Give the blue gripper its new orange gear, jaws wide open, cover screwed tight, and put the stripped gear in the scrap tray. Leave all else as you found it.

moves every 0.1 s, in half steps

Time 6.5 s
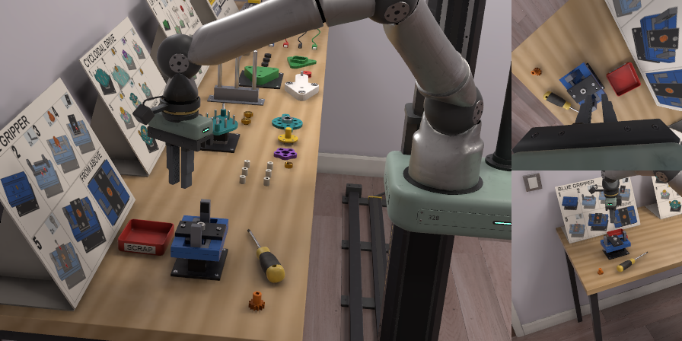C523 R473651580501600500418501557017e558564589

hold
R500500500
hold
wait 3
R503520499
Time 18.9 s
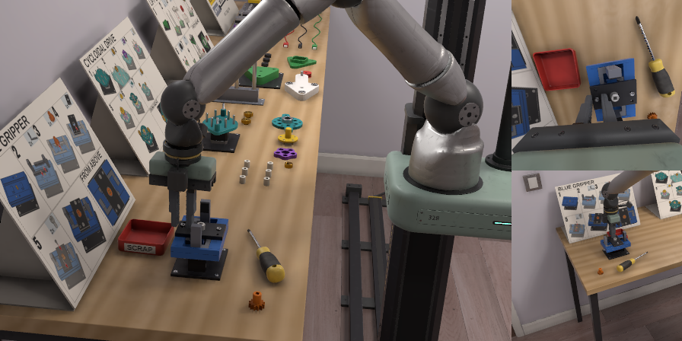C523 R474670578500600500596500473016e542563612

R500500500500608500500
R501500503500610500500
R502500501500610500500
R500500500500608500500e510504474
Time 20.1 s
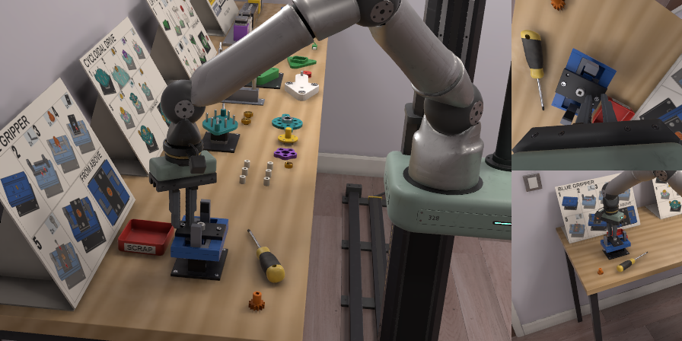C523 R474670578500600500406500465016e552567592

R500500500500608500500
R500500500500606500500
R500500500500594500500
R500502500500574500484
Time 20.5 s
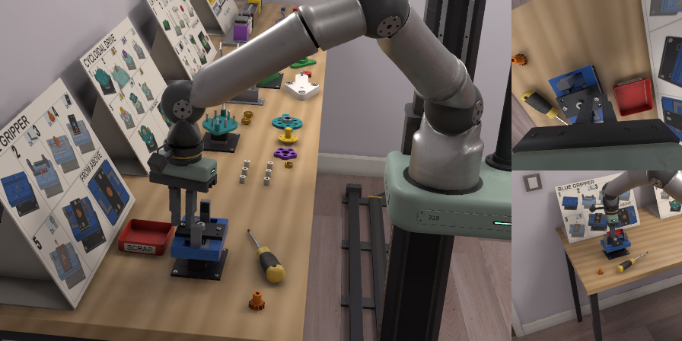C523 R474670578500600500409500541016e554570586

R500500500500542500500
R500500500500508500500
R500500500502456501500
R500500500502412501500
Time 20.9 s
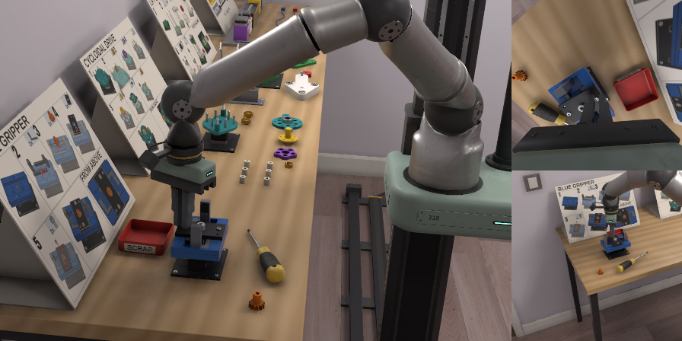C523 R474670578500600500411500545007e555570585

R500500500500394500500
R500500500500390500500
R500500500501390498500
R500500500501390498500
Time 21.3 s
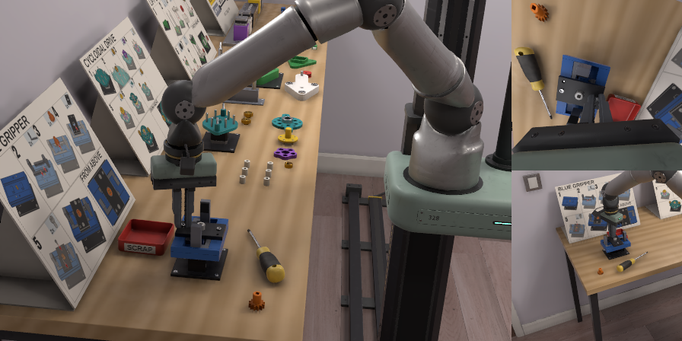C523 R474670578500600501406500465007e552567592

R500500500498390499500
R500500500498392499500
R500500500500392500500
R500500500500390500500
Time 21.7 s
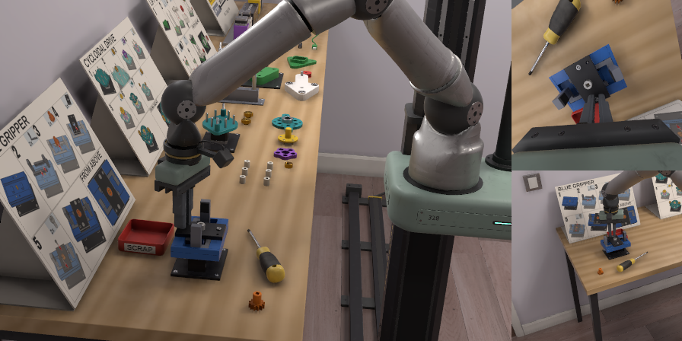C523 R474670578500600500463500407007e549564599

R500500500501390498500
R500500500501390498500
R500500500500392500500
R500500500500392500500
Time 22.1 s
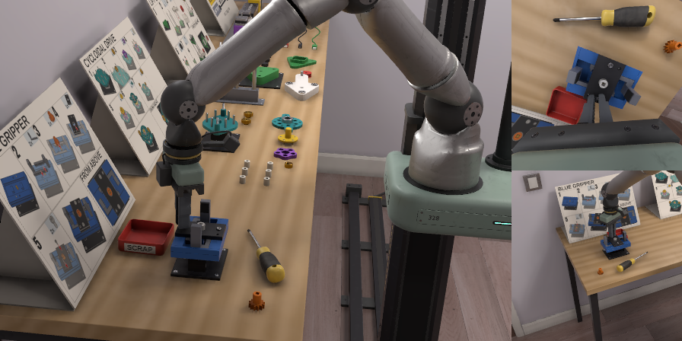C523 R474670578500600500544500410007e546563605

R500500500500390500500
R500500500498390499500e481498538
R500500500498390499500
R500500500500392500500
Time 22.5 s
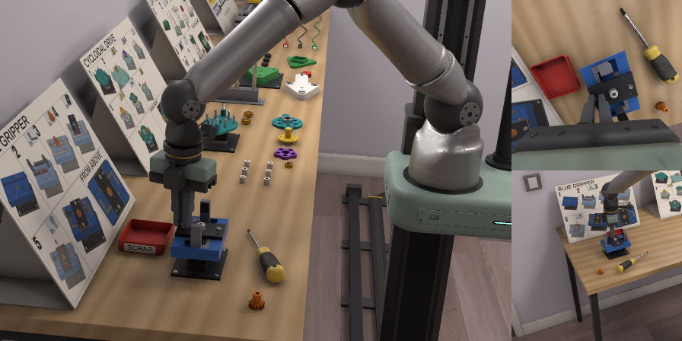C523 R474670578500600500596500473007e542563613

R500500500500392500500
R500500500500390500500
R500500500500390500500
R500500500500390500500
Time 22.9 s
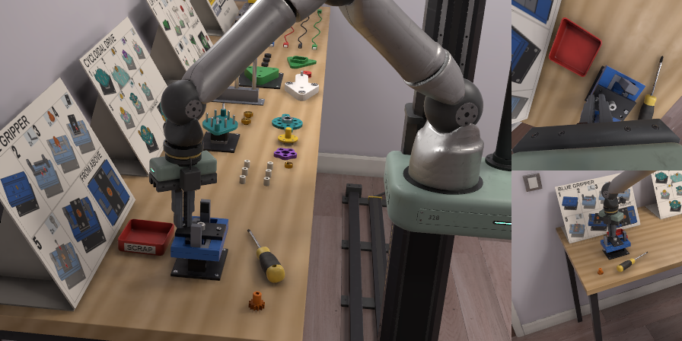C523 R474670578500600500585500553007e539564619

R500500500500392500500
R500500500500392500500
R500500500500390500500
R500500500498398499500
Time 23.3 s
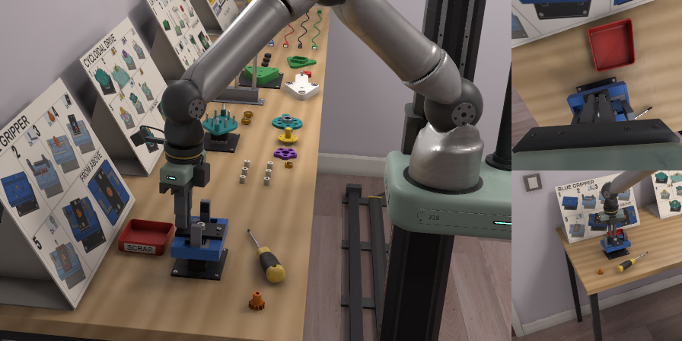C523 R474670578500600501528500596007e536565625

R500500500498438499500
R500500500500478500500
hold
hold
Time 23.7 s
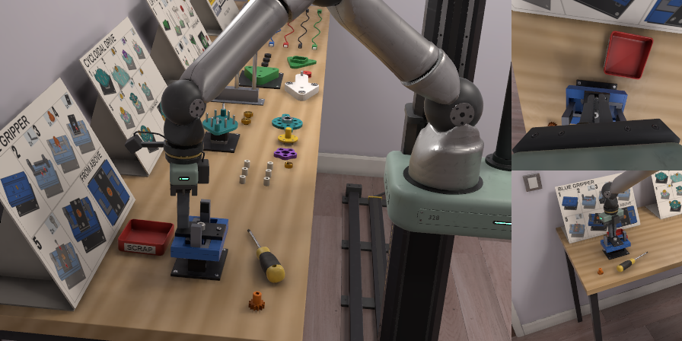C523 R474670578500600500489500599007e535566628

R500500500500516500510
R500500500500536500509
R500500500500568500500
R500500500500596500500
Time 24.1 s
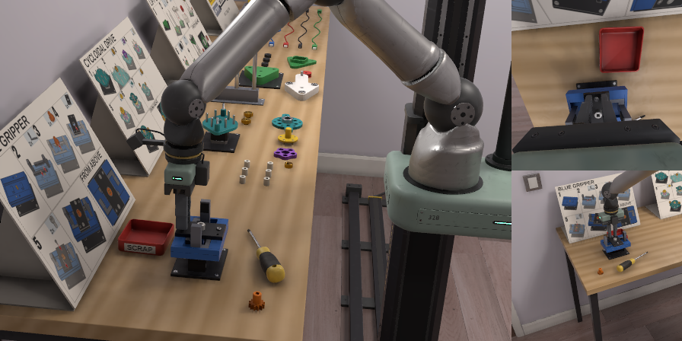C523 R474670578500600500518500598016e536565625

R500500500500606500500e513494477
R500500500500608500500
R500500500500610500500
R501498498500610500500
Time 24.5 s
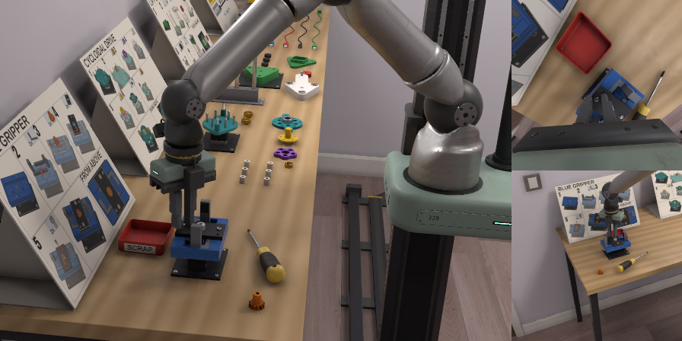C523 R474670578500600500584500554016e539564620

R500500500500610500500
R500500500500608500500
R500500500501608498500
R500500500501610498500
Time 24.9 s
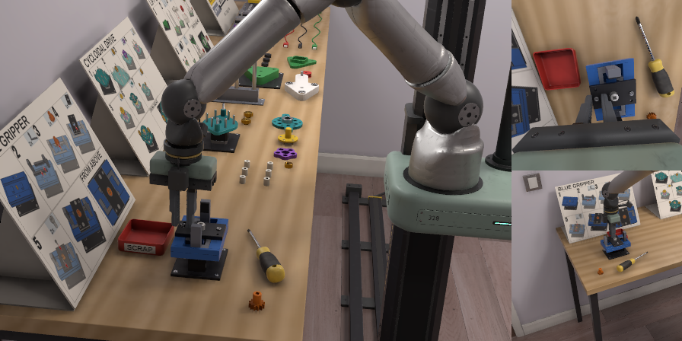C523 R474670578500600500596500473016e542563613

R500502500500610500500
R500500500502608501500
R500500500500608500500
R500500500500610500500
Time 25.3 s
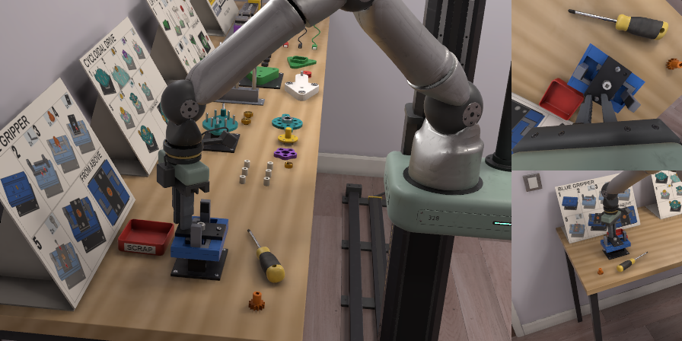C523 R474670577500600500545500411016e546563606

R499500502500610500500
R500500500500608500500
R500500500500608500500
R500500500500610500500
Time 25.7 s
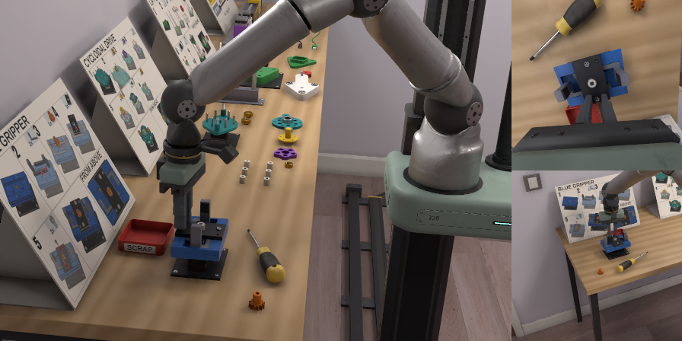C523 R474670578500600500464500407016e549564599

R500500500500610500500
R500500500500608500500
R501500498500608500500
R500500500500610500500
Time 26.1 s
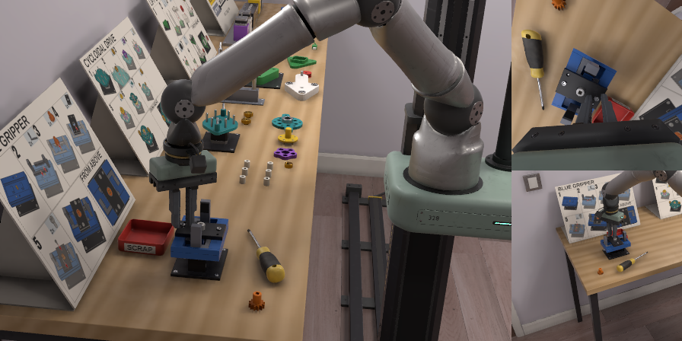C523 R474670578500600500407500464016e552567592

R500502500500610500500
R500500500500606500500e510512474
R500500500500592500500
R500500500500574500484
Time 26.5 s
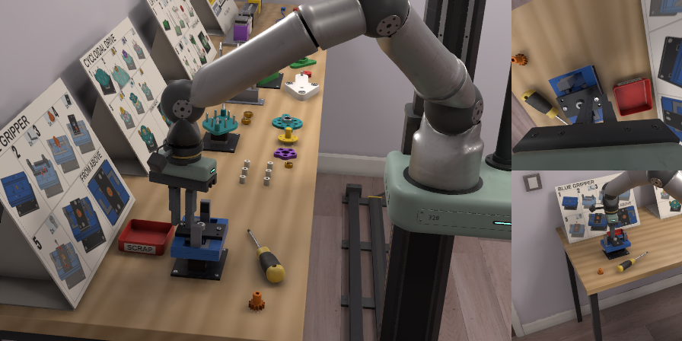C523 R474670578500600500409500541016e554570586

R501502498500544500500
R500500500500508500500
R500500500500456500500
R500500500500412500500
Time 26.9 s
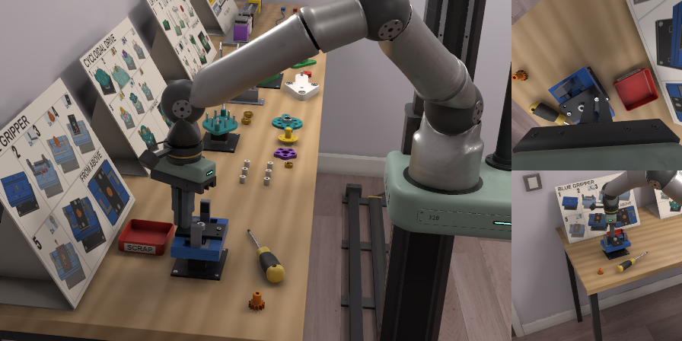C523 R474670578500600500411500545007e554570585

R500500500500394500500
R500500500500390500500
R500500500500390500500
R500500500500390500500
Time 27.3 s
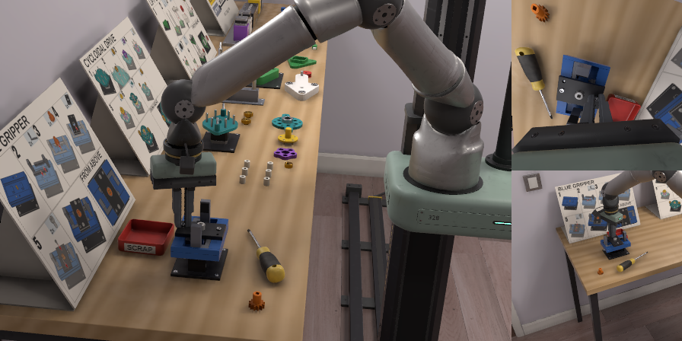C523 R474670578500600500406500465007e552567592

R500500500500392500500
R500500500501392498500
R500500500501390498500
R500500500498390499500
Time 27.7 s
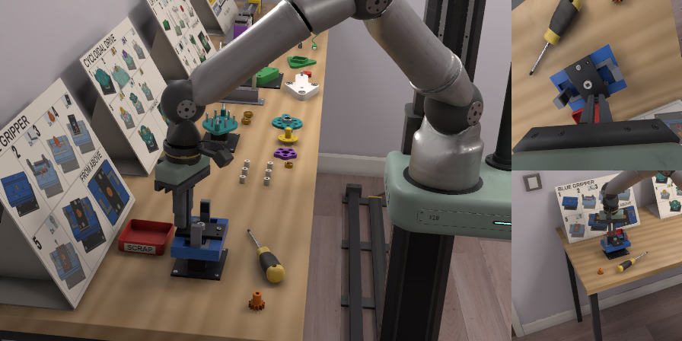C523 R474670578500600501463500407007e549564599

R500500500498390499500
R500500500500392500500
R500500500500392500500
R500500500500392500500
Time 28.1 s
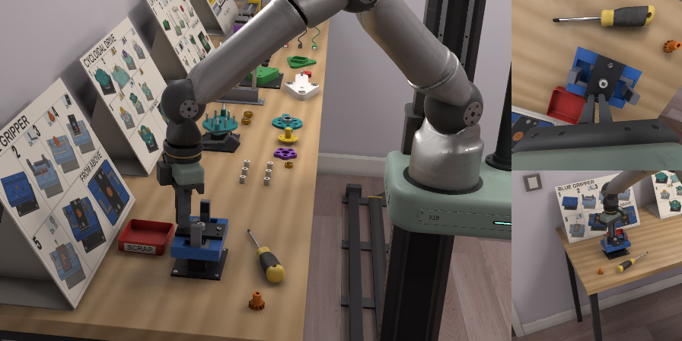C523 R474670578500600500544500410007e546563606

R500500500500390500500
R500500500500390500500
R500500500500390500500
R500500500500392500500
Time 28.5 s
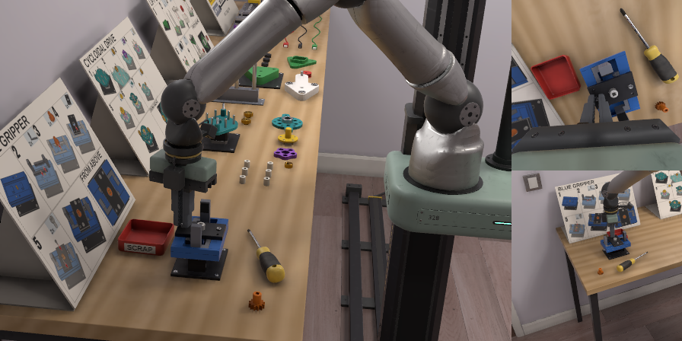C523 R474670578500600500596500473007e543563612

R500500500500392500500
R500500500500390500500
R500500500500390500500e481506538
R500500500500392500500
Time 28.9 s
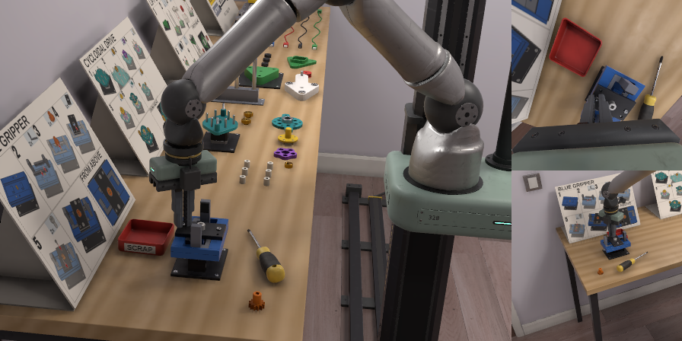C523 R474670578500600500585500553007e539564619

R500500500500392500500
R500500500500390500500
R500500500498390499500
R500500500498398499500
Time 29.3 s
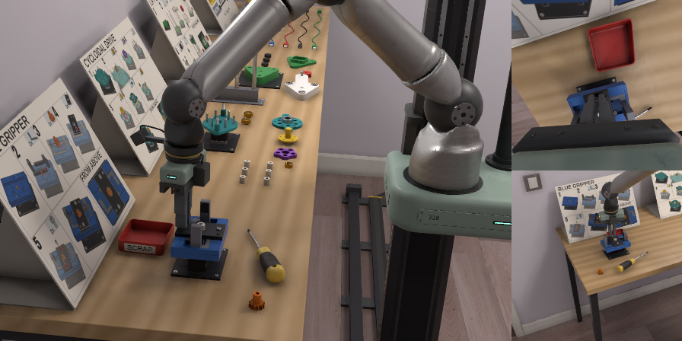C523 R474670578500600500517500598007e536565626

R500500500500438500500
R500500500500480500500
hold
R500500500500500500500
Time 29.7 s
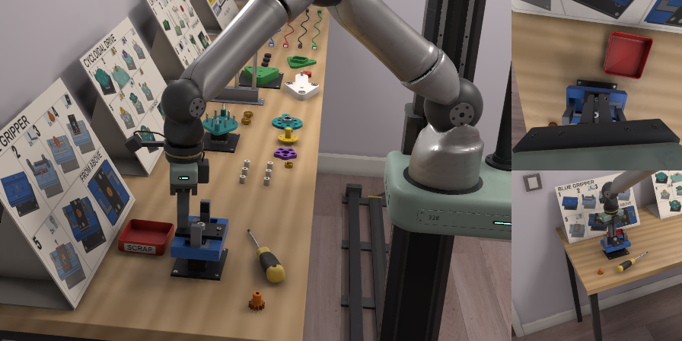C523 R474670578500600500490500599007e534566628

R500500500500502500510
R500500500500516500509
R500500500500534500500
R500500500500566500500
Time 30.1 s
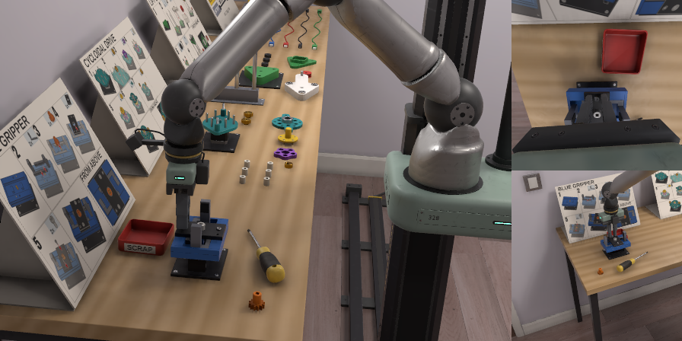C523 R474670578500600500502500600016e535566627

R500500500500596500500
R500500500500608500500
R500500500500608500500
R500500500500608500500
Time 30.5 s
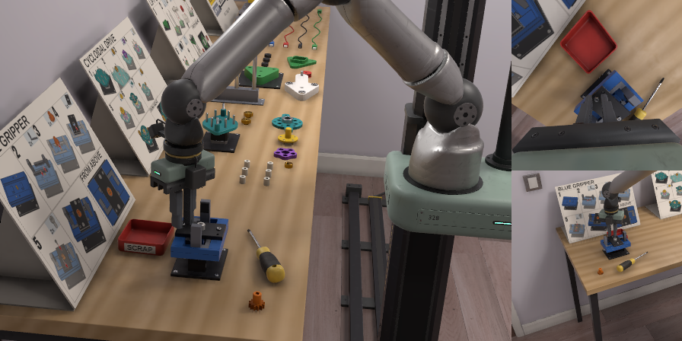C523 R474670578500600500578500562016e538564621

R500500500500610500500
R500500500501610498500
R500500500501608498500
R500500500500610500500
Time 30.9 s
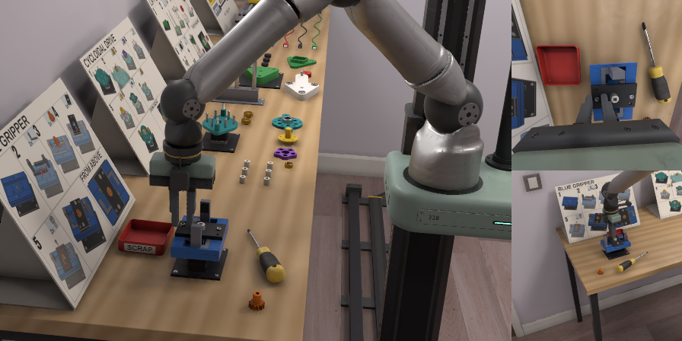C523 R474670578500600500599500483016e541563614

R500500500502610501500
R500500500502608501500
R500500500500608500500
R500500500500610500500
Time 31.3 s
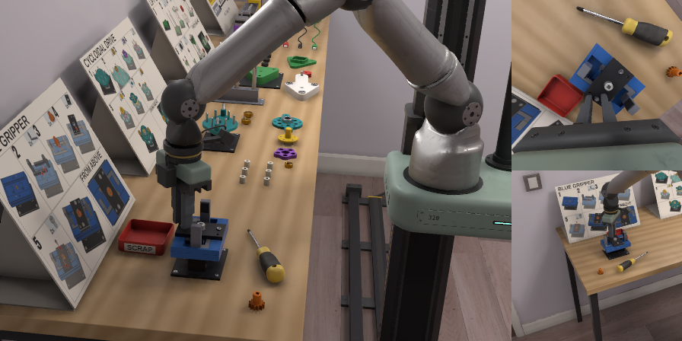C523 R474670578500600500554500416016e545563607

R500502500500610500500
R501500498500608500500
R500498500500608500500
R500500500500608500500e511504476
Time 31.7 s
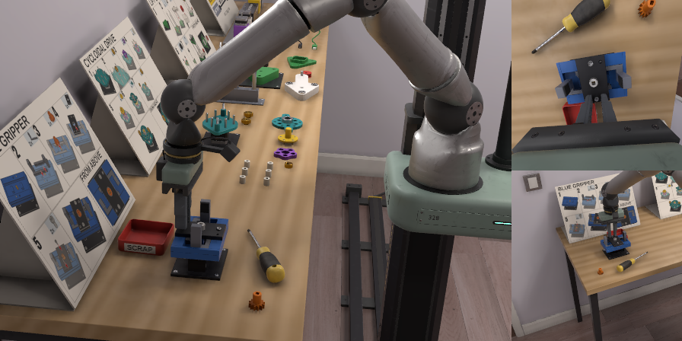C523 R474670578500600500474500404016e548564600

R500502500500610500500
R499500502500610500500
R500500500500608500500
R500500500500610500500
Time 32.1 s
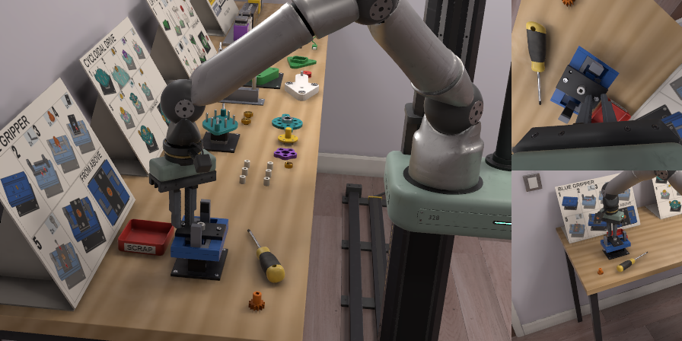C523 R474670578500600500411500455016e551566594

R500500500500610500500
R500500500500610500500
R500500500500606500500
R500502500502592501500
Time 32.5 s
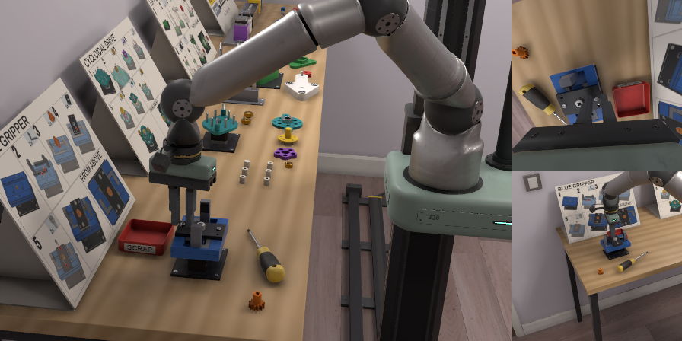C523 R474670578500600500406500534016e554569587

R500502500502574501484
R500500500500542500500
R500500500500508500500
R500500500500456500500
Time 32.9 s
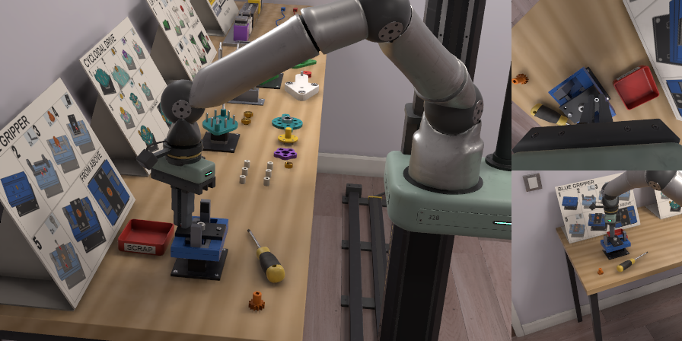C523 R474670578500600500415500553007e555571584

R500500500500412500500
R500500500500394500500
R500500500500390500500
R500500500500390500500
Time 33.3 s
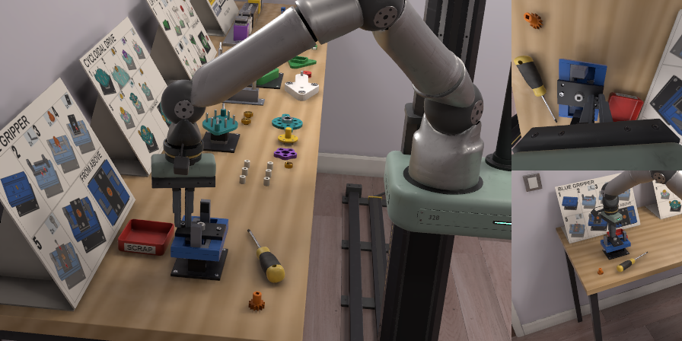C523 R474670578500600500403500475007e552567590

R500500500498390499500
R500500500498390499500
R500500500500390500500
R500500500500392500500
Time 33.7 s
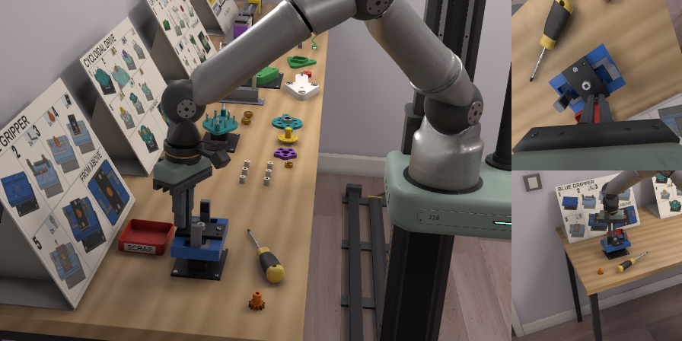C523 R474670578500600500454500411007e549565597

R500500500500392500500
R500500500500390500500
R500500500500390500500
R500500500500390500500
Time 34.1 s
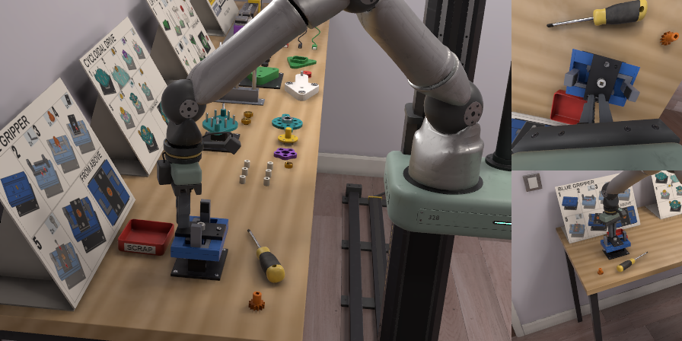C523 R474670578500600500535500406007e546563604

R500500500500392500500
R500500500500392500500
R500500500500390500500
R500500500500390500500
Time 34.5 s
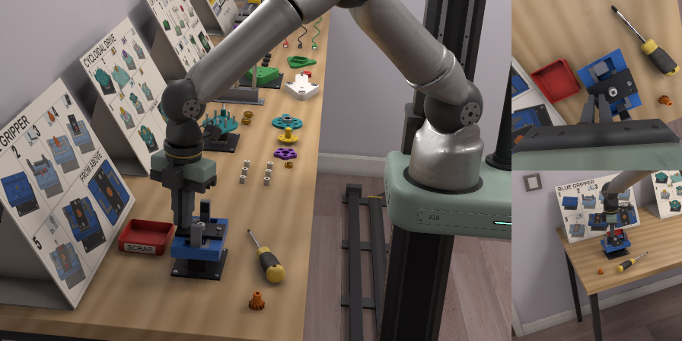C523 R474670578500600500593500463007e543563611

R500500500500392500500
R500500500500392500500
R500500500500390500500
R500500500500390500500e482506536
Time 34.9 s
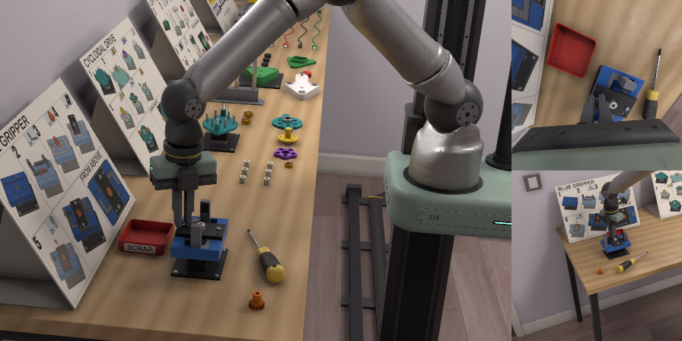C523 R474670578500600500594500534007e540563617

R500500500500390500500
R500500500500392500500
R500500500500392500500
R500500500500390500500
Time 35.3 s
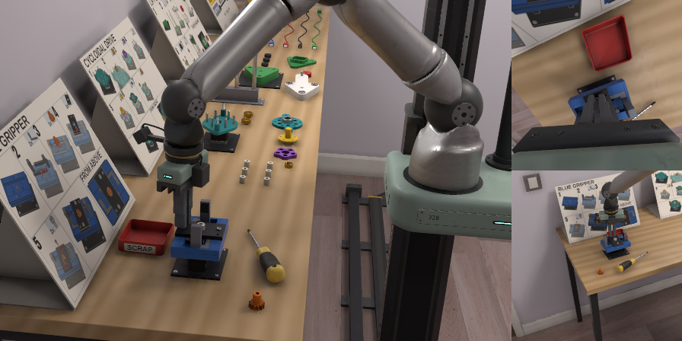C523 R474670578500600500528500596007e537565624

R500498500500398500500
R500498500500438500500
R500498500500478500500
hold
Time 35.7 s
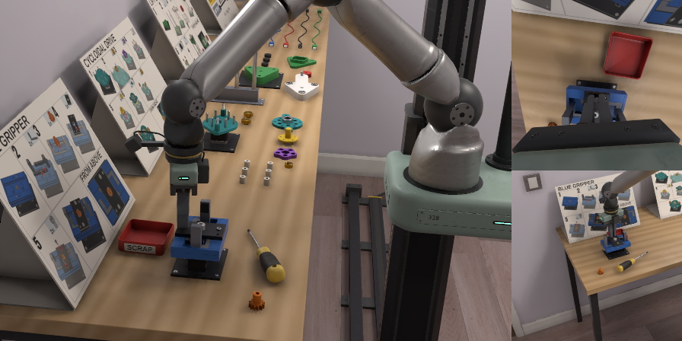C523 R474670578500600500489500599007e535566628

hold
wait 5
R500498500500516500510
R500498500500536500509
R500498500500566500500
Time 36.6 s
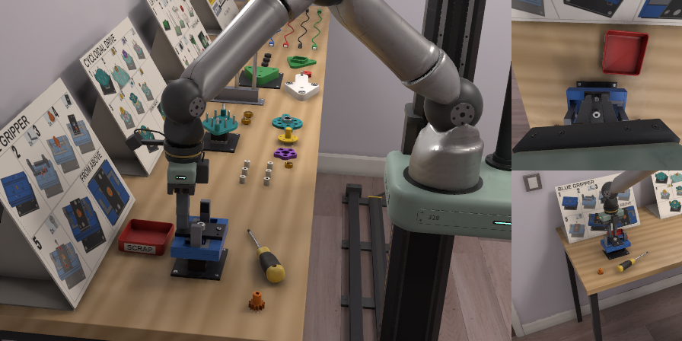C523 R474670578500600500502500600017e535566627

R500500500500594500500
R500500500500608500500
R500500500500610500500
R500500500500610500500
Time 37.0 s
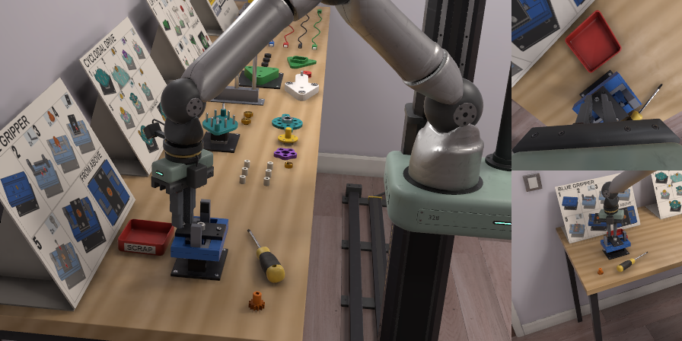C523 R474670578500600500572500570016e538564621

R500500500500608500500
R500500500500608500500
R500500500500610500500
R502500501500610500500
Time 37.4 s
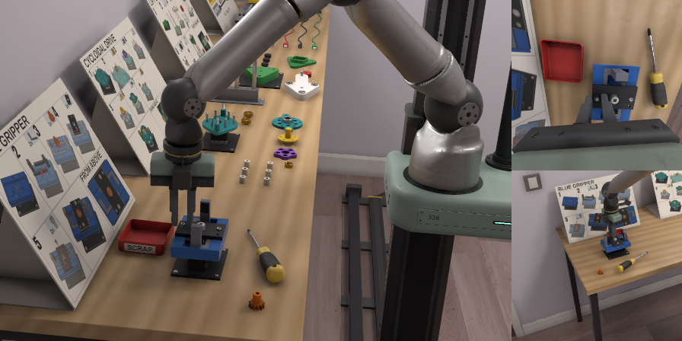C523 R474670578500600500600500493016e542563614

R502500501501608498500
R500500500501608498500
R500500500500608500500e511502476
R500500500500610500500
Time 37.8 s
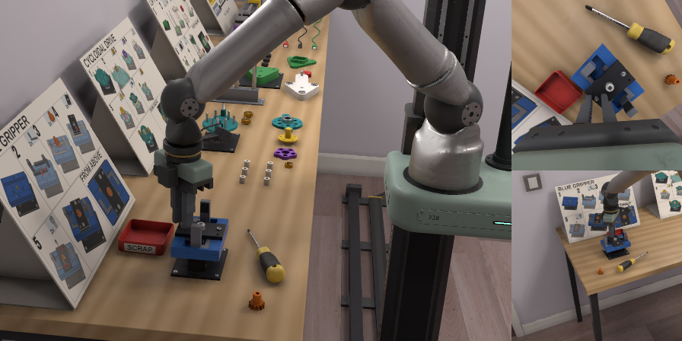C523 R474670578500600500563500422016e545563608

R500500500500610500500
R500502500500608500500
R500500500500610500500
R500500500500610500500
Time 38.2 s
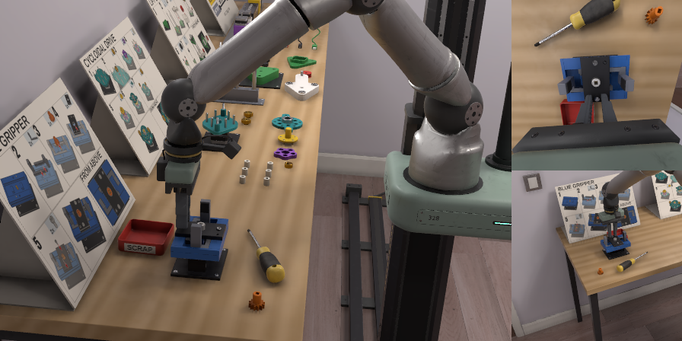C523 R474670578500600500484500401016e548564601

R500500500500610500500
R500500500500608500500
R500500500501608498500
R500500500501610498500
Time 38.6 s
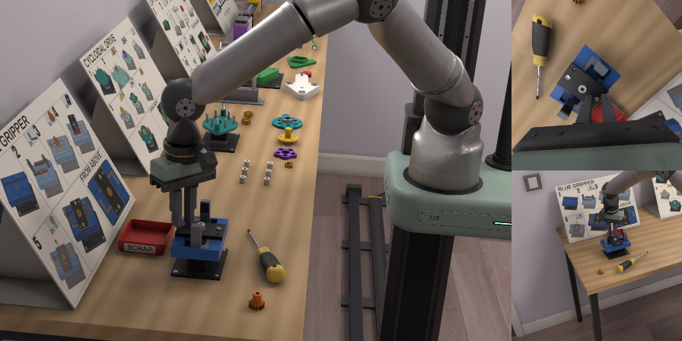C523 R474670578500600500416500446016e551566594

R500500500502610501500
R500500500502608501500
R500500500500606500500
R500500500500594500500
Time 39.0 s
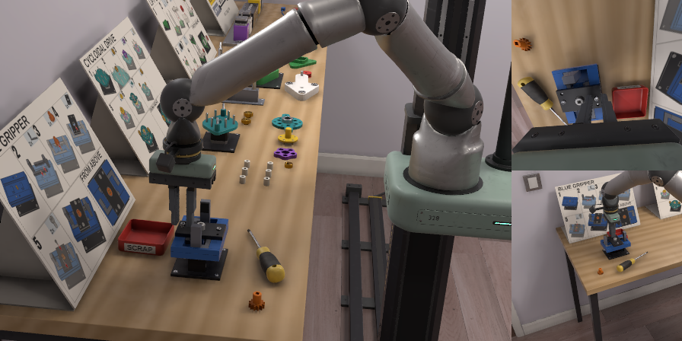C523 R474670578500600500403500525016e554569587

R500502500500574500484
R498500499499542502500
R500500500500508500500
R500500500500456500500
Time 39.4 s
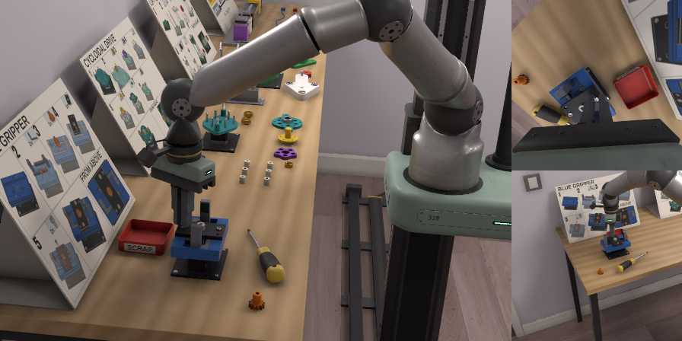C523 R474670578500600500417500556007e555571584

R500500500500412500500
R500500500500394500500
R500500500500390500500
R500500500500390500500
